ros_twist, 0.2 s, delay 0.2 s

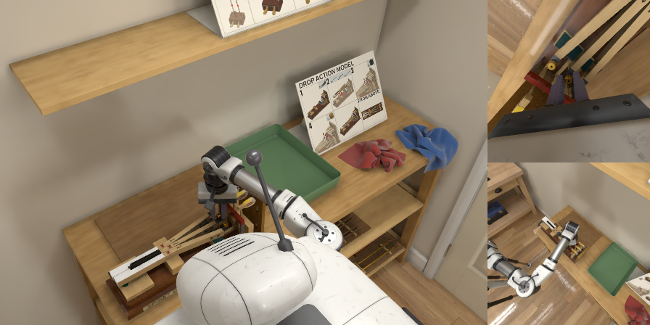R 680 -282 997, 0 0 -100, 57 82 0, 18. Base. Camera -117 219 2093, 59 -44 -68, -59 -81 1

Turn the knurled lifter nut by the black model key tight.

twist: {linear: {x: -0.001, y: -0.001, z: 0.002}, angular: {x: 0.00, y: -0.01, z: 0.21}}
gripper: {position: 0.018}
cmd_vel: {linear: {x: 0.000, y: 0.000}, angular: {z: 0.00}}
